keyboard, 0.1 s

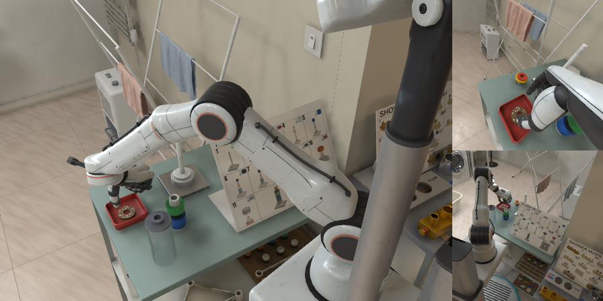R -347 955 990, -21 97 11, 42 -1 91, 42, tips 21 23 177, 21 110 178, 9 62 105, -14 57 94, -30 56 85. Base. Camera 1035, -2 62 78, 100 3 0

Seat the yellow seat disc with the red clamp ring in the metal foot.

> d1 r3 w19 i1 e3 j2
